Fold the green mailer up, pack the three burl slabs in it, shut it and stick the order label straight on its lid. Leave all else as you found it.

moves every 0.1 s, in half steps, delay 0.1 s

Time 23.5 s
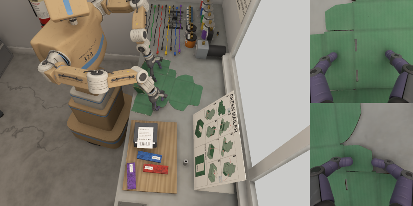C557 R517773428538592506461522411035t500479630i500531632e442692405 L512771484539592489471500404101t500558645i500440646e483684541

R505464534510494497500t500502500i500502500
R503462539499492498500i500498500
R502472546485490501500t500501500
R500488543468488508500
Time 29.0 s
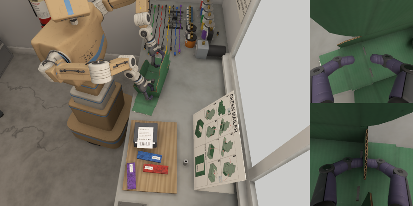C557 R505774442552584488477500403000t500497628i500512628e443685413 L517757491541586468448494415034t500527630i500477628e486678563

R494514497 L507494501493514495500
R492520498 L517494502485526490500
R492520498499500503500 L532496505476542486500t500500499
L542498507472552481500
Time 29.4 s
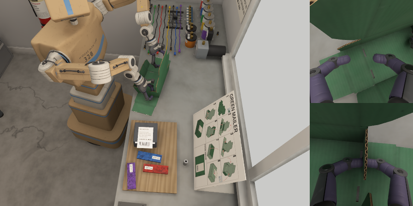C557 R505775442553584488477501403000t500497628i500512628e443686413 L519756491541582460440491421042t500530631i500471630e487680569

L550496509468558479500
L543494508471552479500
L528494505481532485500
hold
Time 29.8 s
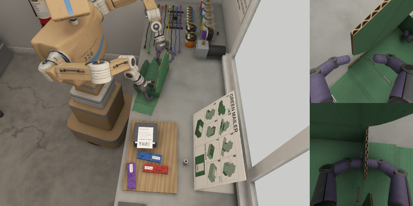C557 R505775442552584488477500403000t500497627i500512627e443686413 L528756492530567432414488450042t500530630i500471630e487693589

hold
hold
hold
hold
L496496497
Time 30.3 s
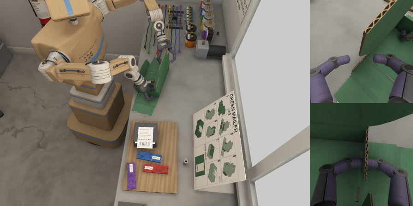C557 R505775442552584488477500403000t500497627i500512627e443686413 L529756492528564428412489455042t500530630i500471630e487694591

L498496496
L498496496
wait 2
L494520494
L491540491498498501500
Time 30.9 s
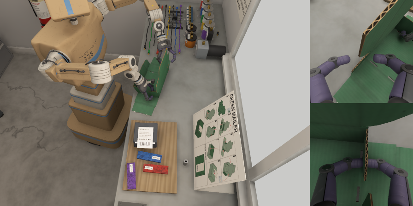C557 R505775442552584488477500403000t500497627i500512627e443686413 L529755492528564428412489455042t500530630i500471630e487694591

L480542493498490508500
L470532496496482518500
L456516494493474529500
L449504489491468534500
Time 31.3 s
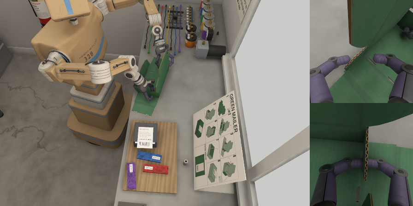C557 R505775442552584488477500403000t500497627i500512627e443686413 L525764490529565429417480448042t500530630i500471630e488699590

L447500478489466535500
L454502466488470529500e510500472
L463508456490476519500
L472512449491482509500
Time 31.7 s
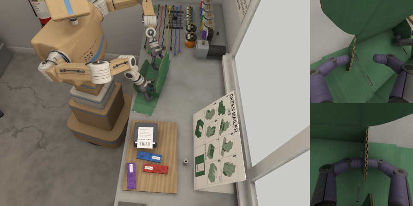C557 R505775442552584488477500403000t500497627i500512627e443686413 L516765487530566431435461435043t500530630i500470630e489700587

L483514448492490498500
L493512445493498490500i500503500
L509506445496500488500
L519502451498500492500
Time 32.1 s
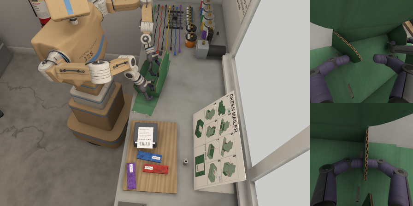C557 R505775442552584488477500403000t500497627i500512627e443686413 L513768475535562430441456432043t500530630i500470630e491704575

L513498470
L502494492500500500500
L490478510506498506500
L481460524509496513500i500501501
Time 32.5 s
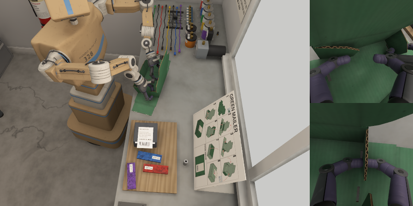C557 R505775442552584488477500403000t500497627i500512627e443686413 L515768470536561429440457432042t500530630i500472630e491705572

L478448530509496513500i500500501
L478442535508496511500
L476446545507498512500
L466452555507500517500
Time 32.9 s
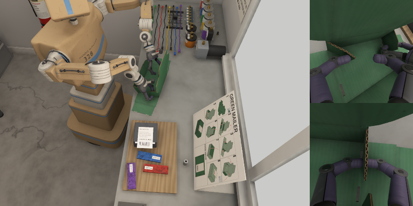C557 R505775442552584488477500403000t500497627i500512627e443686413 L511759476533567434446456428042t500530630i500472631e490696575

L453474569506502528500i500499499
L440496578508502541500
L433508586510502547500e475492568
L434512584510502547500
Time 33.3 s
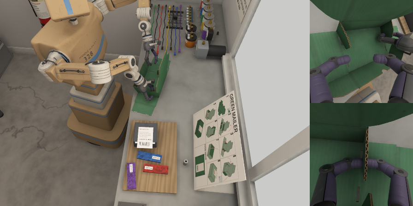C557 R505775442552584488477500403000t500497627i500512627e443686413 L503754490520575437454450427042t500530630i500471631e487690587

L435526578510502544500
L443540563510502540500
L460550522507502526500
L478548485
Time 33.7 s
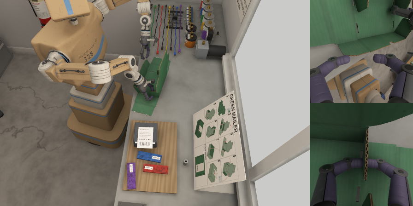C557 R505775442552584488477500403000t500497627i500512627e443686413 L488761507493581442471443423043t500530630i500471630e483694599

L495526462
L507500458
L525480466
L540474476
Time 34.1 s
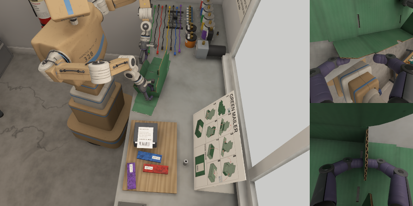C557 R505775442552584488477500403000t500497627i500512627e443686413 L488765500491582443472443423043t500530630i500471630e486695593

L544474472498500501500
L538478461499500503500
L527486449500500504500
L513494443501500506500i500502500
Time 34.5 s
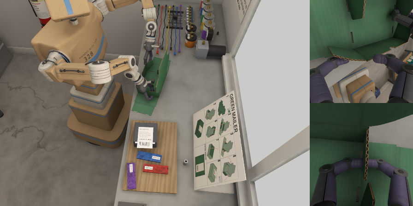C557 R505775442552584488477500403000t500497627i500512627e443686413 L496761494490581443473443423044t500530630i500469631e488693586

L500504441504500512500
L487510443505500513500i500503500
L473516451504500516500i500503500
L466518462504500516500i500503500
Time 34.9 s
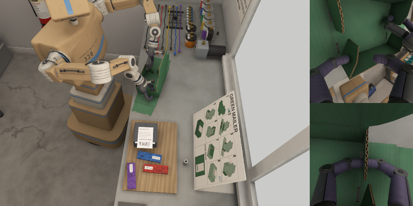C557 R505775442552584488477500403000t500497627i500512627e443686413 L496762481482582445477443421043t500530630i500470631e491694570

L474512478504498512500
L489500492501498502500
L500478509495500487500e496478522
L505456522493500474500e492464545
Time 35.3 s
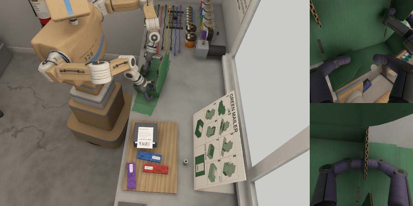C557 R505775442552584488477500403000t500497627i500512627e443686413 L492764478477582447482443420041t500530630i500472631e491695567

L509442529494500476500e490464549
L512440526496498484500t500494500i500505500
L504448512501484497500
L490462494507468510500i500505500
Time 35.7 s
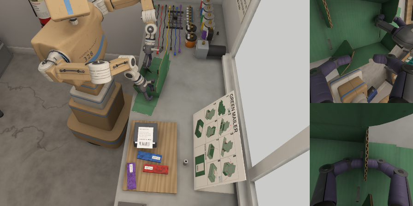C557 R505775442552584488477500403000t500497627i500512627e443686413 L495754483490581443473443423039t500529630i500473631e489688576

L468488474512450518500t500497500i500504500
L449512460516440521500i500503500
L440524453516436521500t500498500
L442530452514436522500t500501500
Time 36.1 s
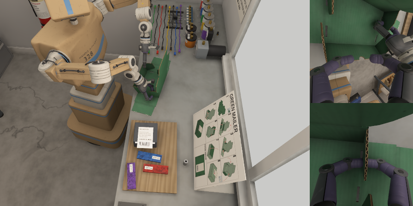C557 R505775442552584488477500403000t500497627i500512627e443686413 L490751479499585448505448415028t500523630i500479631e488685570

L448542455514440522500t500498499i500506498
L460554465512450518500t500498500i500501500
R492518498498500496500 L487554475507470510500t500496499i500505498
R492518498498500492500 L515540485t500499501i500498501
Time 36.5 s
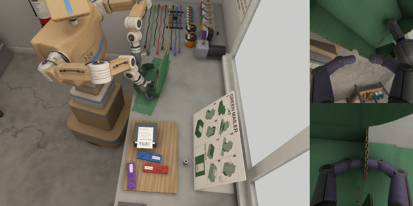C557 R505775442552584488477500403000t500497627i500512627e443686413 L480760471506590458546460421023t500522629i500482630e487686551

R492518498499500489500 L531516490
R492518498497500490500 L534494491i500497501
R494518497497500490500 L534482491500500500500
R494518497497500490500 L532482492i500499500
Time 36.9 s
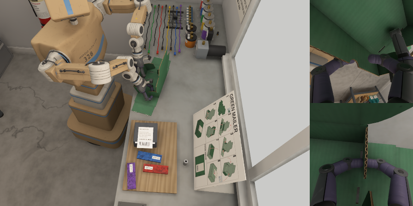C557 R505775442558580487477501403000t500497627i500512627e443686413 L485765468507591459551461423023t500520630i500481630e487690548

R494518497499500489500 L519488494
R494518497497500490500
R494518497499500494500
L497494499t500506500i500496500
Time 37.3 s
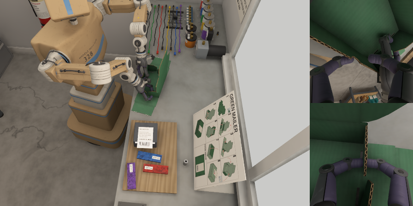C557 R505775442565575486477501403000t500497627i500512627e444687413 L489763467506591459551462423026t500521630i500478631e487689548

L489472501t500509500i500492499
L484450509t500499499i500500499e491464509
L499444532505504497500t500493499i500507498
L525450555512506493500t500486496i500518494
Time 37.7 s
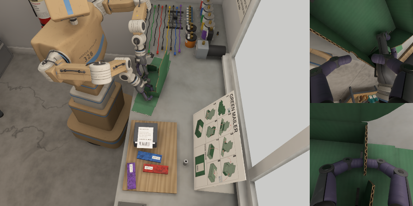C557 R505775442565574486477501403000t500497627i500512627e444688413 L487758467507591459551461423037t500527630i500473631e486685549

L546474577518510490500t500499500i500502500
L558498591522512490500t500495498i500507497
L564514597524512489500t500504502i500495503
L564514597523512488500
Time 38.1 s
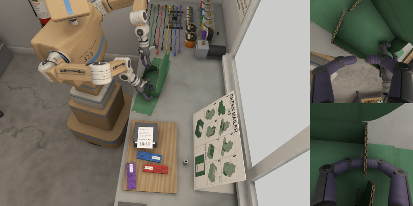C557 R505775442565574486477501403000t500497627i500512627e444688413 L496753482510594468543467416018t500518629i500483628e486679557

L562514598525512487500
L561512597523512488500
L563514596523512488500
L561518592523512488500e498496526
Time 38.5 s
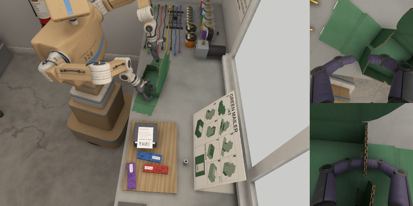C557 R505775442565574486477501403000t500497627i500512627e444688413 L511756505517597484532479408023t500520630i500481630e486678568

L552540579521510489500
L535556556514508492500
L518544529509504495500
L505516509
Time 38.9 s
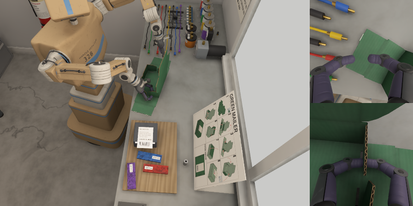C557 R505775442565574485477501403000t500497627i500512627e444688413 L521764520522597494525489404023t500520630i500480630e487680571

hold
hold
L499518494
L499540489
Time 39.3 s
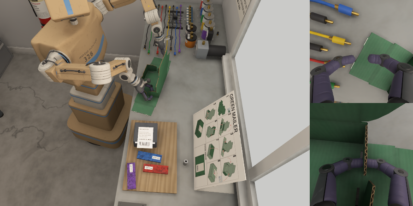C557 R505775442565574485477501403000t500497627i500512627e444688413 L522767521523597495524490404023t500520630i500480630e487682570

L499542489500502500500
L498530488
L495516487
L494506485
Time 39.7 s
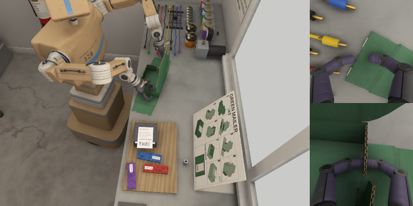C557 R505775442565574485477501403000t500497627i500512627e444688413 L522775519523597495524490403023t500520630i500480630e489686568

L493500483
L492500481
hold
R495518498500500500500 L493500488
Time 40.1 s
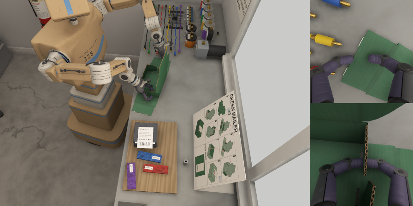C557 R505775442565574485477501403000t500497627i500512627e444688413 L522775517523597496524490403027t500520630i500476630e489686566

L494498489i500506500
L496494488i500507500
L495492487i500509499
L497488486i500511498
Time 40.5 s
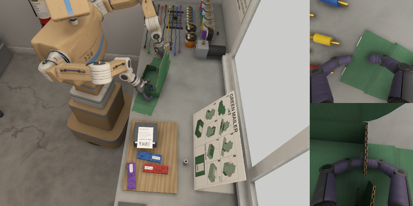C557 R505775442566574485477501403000t500497627i500512627e444688413 L522774516523597496523490403030t500520630i500474632e489686565

L496476488i500513497
L495464487i500515495
L491458484i500516494
L489458479i500517493
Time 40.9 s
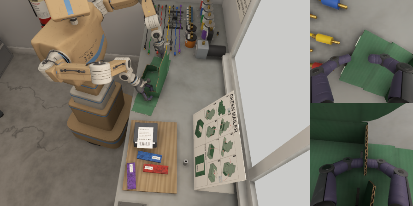C557 R505775442566574485477501403000t500497627i500512627e444688413 L522770515523597496524490403031t500520630i500473634e488683565

L488462474i500518492
L488468473497504499500t500508500i500510493
L496494493493522499500t500511501i500504494
L505520518488540499500i500501496
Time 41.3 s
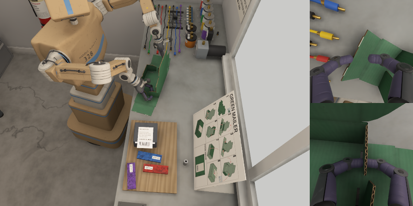C557 R505775442566574485477501403000t500497627i500512627e444688413 L520763512523597494521489403029t500524630i500479629e487680565

L505544527490542499500t500505500i500496499
L500552516493534499500i500491503e507530542
L492540493496522500500i500491504
L488520477497514499500t500498500i500495503
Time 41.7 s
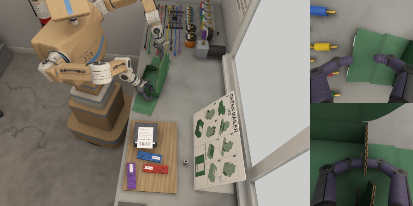C557 R505775442565574485477501403000t500497627i500512627e444688413 L521771516521596483496484401039t500531630i500476627e488685574

L485500472495516498500t500500501i500504500
L484484470487524498500t500499501i500510498
L483470473481536499500i500514497
L486456474475542500500t500498500i500517496
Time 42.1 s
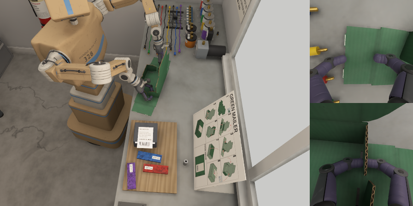C557 R505775442565574485477501403000t500497627i500513627e444688413 L519773512519596478484481403052t500531631i500462632e488686575

R496518500 L492444473476532502500i500521495
L499442469477516503500t500498499i500523494
L501444461480508504500t500499500i500522495
L502446458480506502500t500501500i500514498
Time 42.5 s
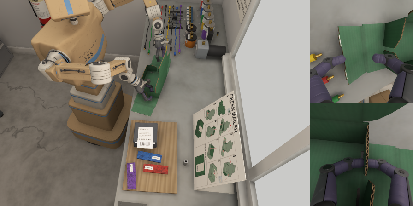C557 R504775441566574485477501403000t500498627i500513627e444688412 L518762508512591459464465413042t500528631i500470629e486684584

L502450462482504501500t500499500i500499503
L501450463480504502500t500499499
L500456457479504500500i500495503
L497462452481506499500t500499499i500500501
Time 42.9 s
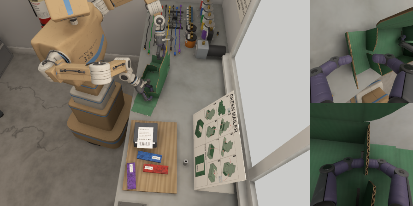C557 R505775441566574485477501403000t500498627i500514627e444688413 L518752500509585447462454420039t500528630i500472631e486684585

L495466448481506499500t500497499i500507498
L492472447481506499500t500496499i500509497
L489480447480506497500t500496499i500508497
L487490443481506494500t500497501i500504501
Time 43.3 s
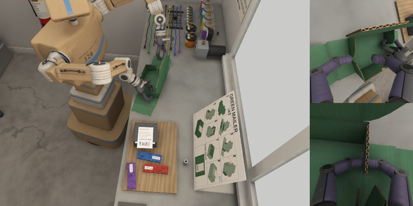C557 R505775441566574485477501403000t500498627i500513627e444688413 L517746489507577436458444428031t500525629i500478630e487686583

L486502444484504491500
L485516447486502487500t500493501i500503501e509520479
L489532458497498481500t500497500i500505500
L491542471507492476500t500497500i500505500
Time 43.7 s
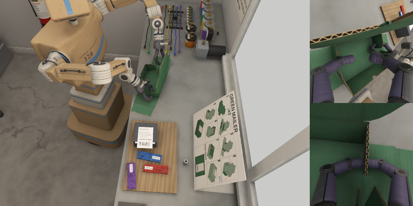C557 R505775441566574485477501403000t500498627i500513627e444688413 L515746479510570429453440435025t500521630i500480631e488689580

L496528484508494482500t500497500
L497510495504496491500
Lt500501499i500501499
L497498499500500500500t500498498i500506497
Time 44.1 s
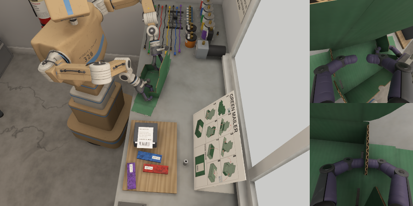C557 R505775441566574485477501403000t500498627i500513627e444688413 L515752475521571432449449431015t500516630i500485631e489690575

Lt500498500i500501500
Lt500497499i500504498
L498496505501500502500t500506501i500491501
L507482535504500512500t500517501i500481501
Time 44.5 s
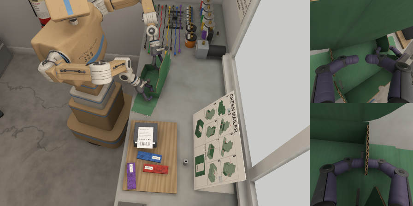C557 R505775441566574485477501403000t500498627i500513627e444688413 L514752475520571432449448431010t500515629i500488629e489689575

L517468566510500522500
L521468584516492525500t500510500
L517480586522480524500
L512500577531464520500
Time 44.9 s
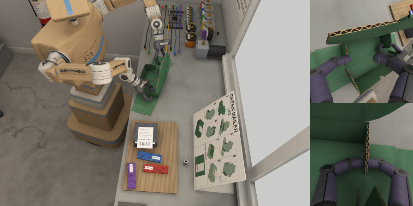C557 R505775441566574485477501403000t500498627i500513627e444688413 L517748486513576437457447427044t500531630i500471631e487686581

R496518500 L508516569537454514500
L506524565541448509500
L507526564542448507500
L509528563540448506500
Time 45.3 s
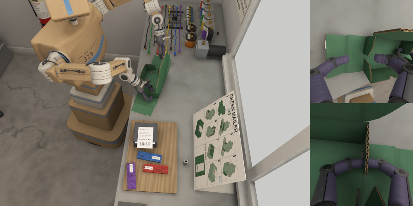C557 R505775441566574485477501403000t500498627i500513627e444688413 L520752504520592465491466406046t500532630i500469631e485678576

L510534561537450505500
L509550550529464503500
L506562533517482502500e510520472
L503562514504506500500
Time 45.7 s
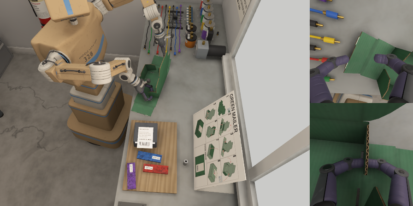C557 R505775441566574485477501403000t500498627i500513627e444688413 L522759515523597491519486403046t500532630i500469631e486678569

L499554503497526499500
L491548496492542498500
L488538491490548499500
L488522477493534499500
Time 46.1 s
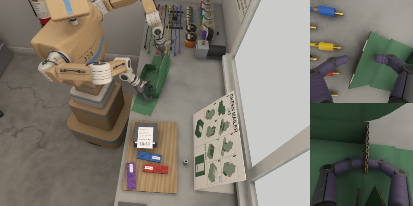C557 R505775441566574485477501403000t500498627i500513627e444688413 L522772516521597486500485401046t500532630i500469631e488685573

L487504468496516500500t500501501i500501500
L485486467490520499500t500497500i500506498
L483474477483534498500i500507498
L487460484478538498500t500496499i500507498
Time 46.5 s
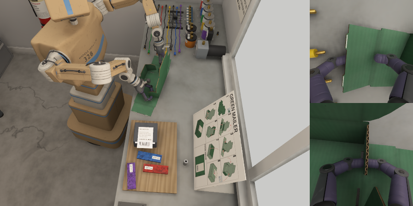C557 R505775441566574485477501403000t500498627i500513627e444688413 L520773511519596478485481403045t500532630i500470630e489686573

L492454486478534501500t500494498i500508498
L497468490485520501500t500499500i500498502
L497486495
Li500494503
